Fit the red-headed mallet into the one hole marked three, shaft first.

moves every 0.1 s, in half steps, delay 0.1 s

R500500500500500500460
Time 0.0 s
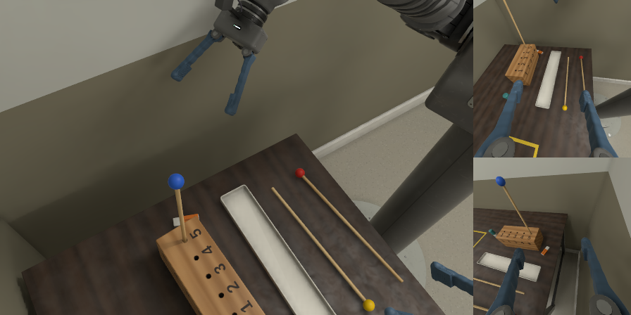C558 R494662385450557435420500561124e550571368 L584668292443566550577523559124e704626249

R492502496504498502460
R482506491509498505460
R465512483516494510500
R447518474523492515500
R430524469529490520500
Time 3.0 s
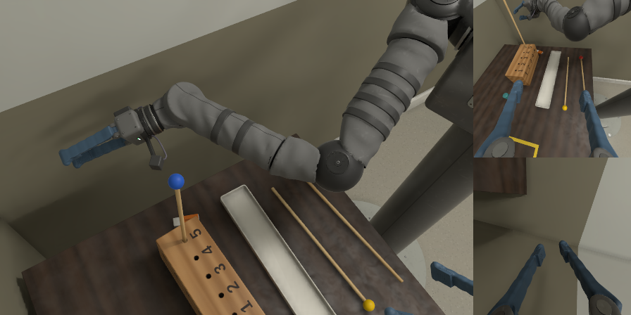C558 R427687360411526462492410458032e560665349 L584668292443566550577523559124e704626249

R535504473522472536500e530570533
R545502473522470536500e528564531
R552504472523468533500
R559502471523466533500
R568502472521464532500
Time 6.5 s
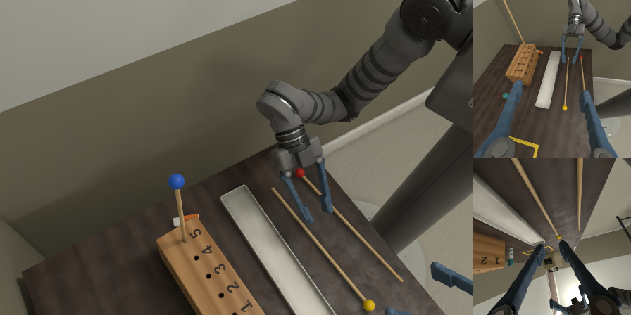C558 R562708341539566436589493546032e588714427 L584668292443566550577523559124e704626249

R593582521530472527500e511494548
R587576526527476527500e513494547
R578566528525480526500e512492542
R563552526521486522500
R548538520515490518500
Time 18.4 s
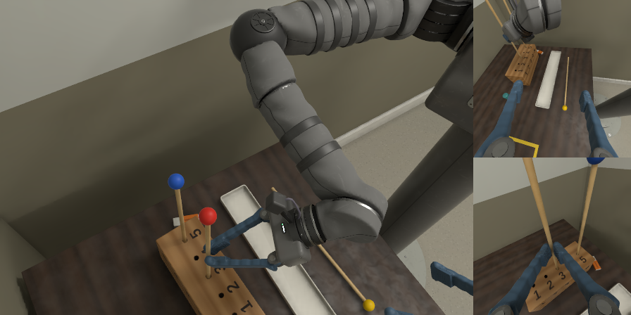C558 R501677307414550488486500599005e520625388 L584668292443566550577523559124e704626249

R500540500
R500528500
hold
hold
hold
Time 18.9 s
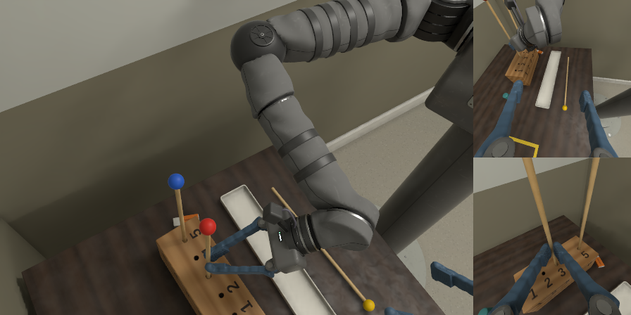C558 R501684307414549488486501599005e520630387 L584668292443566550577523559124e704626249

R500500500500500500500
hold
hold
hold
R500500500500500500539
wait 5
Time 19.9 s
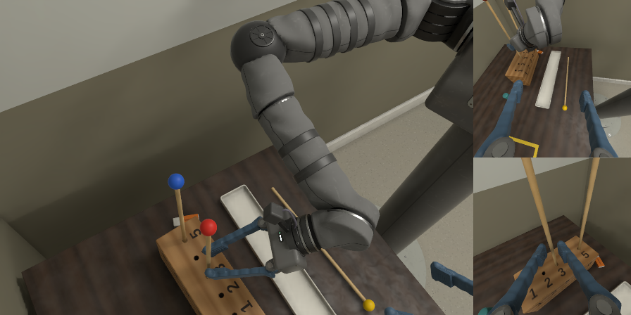C558 R501684307414549487486501599038e520630387 L584668292443566550577523559124e704626249

hold
R508500501
R519498505
R539490506
R559482508
R579470510
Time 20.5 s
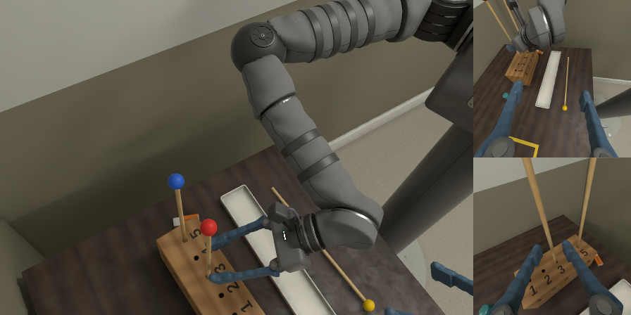C558 R504684308414549487486501599045e520630386 L584668292443566550577523559124e704626249

R594462510e519440451
R603454511e533392433
R604446512502502499500e548358423
R590450514e552366431
R572456515e547396448
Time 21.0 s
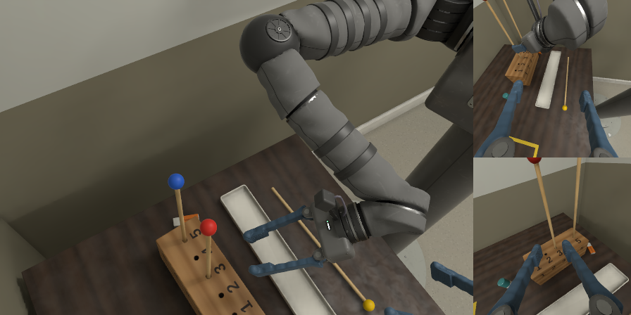C558 R522676309414549486485501599045e525616377 L584668292443566550578523559124e704626249

R546472511
R525484505
hold
R503498500
hold
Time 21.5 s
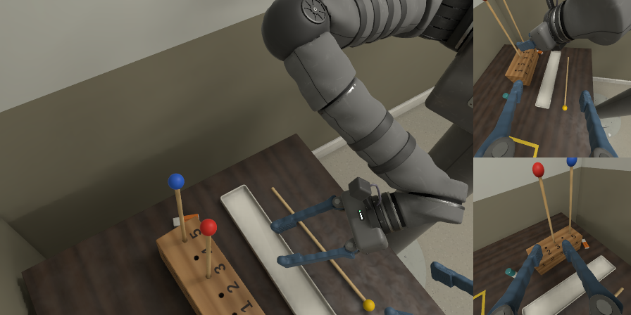C558 R531671311414550488486501599045e531603370 L584668292443566550577523559124e704626249

hold
hold
hold
hold
hold
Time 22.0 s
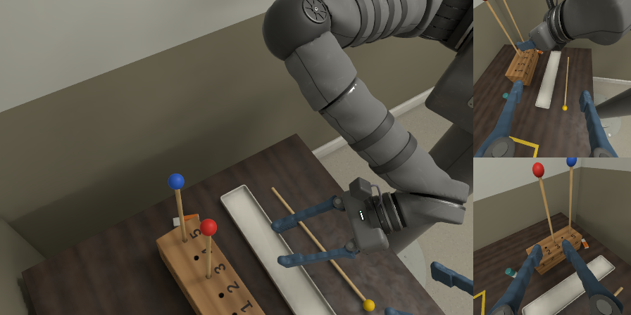C558 R531670311414550488486500599045e531603370 L584668292443566550577523559124e704626249

hold
hold
hold
hold
hold
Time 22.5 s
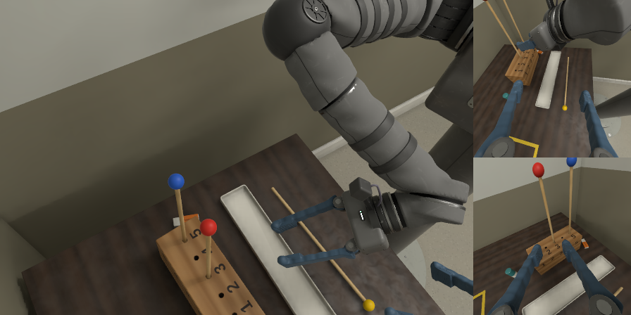C558 R531670311414550488486500599045e531602370 L584668292443566550577523559124e704626249

done
